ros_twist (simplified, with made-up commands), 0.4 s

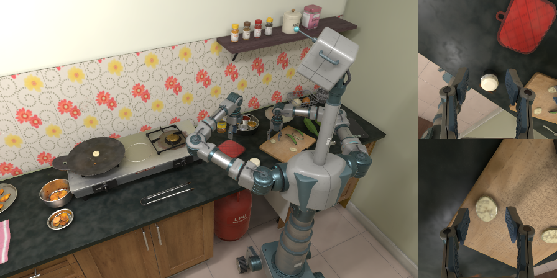R 576 -72 890, 1 0 -100, -36 -93 0, 52. L 469 239 1064, 0 1 -100, 79 -61 0, 52. Base. Camera -793 649 2121, 75 -16 -64, -22 -98 0

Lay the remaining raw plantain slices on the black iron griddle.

right_twist: {linear: {x: 0.002, y: 0.001, z: -0.023}, angular: {x: 0.00, y: 0.01, z: 0.17}}
right_gripper: {position: 0.052}
left_twist: {linear: {x: 0.000, y: 0.000, z: 0.000}, angular: {x: 0.00, y: 0.00, z: 0.00}}
left_gripper: {position: 0.053}
cmd_vel: {linear: {x: 0.000, y: 0.000}, angular: {z: 0.000}}
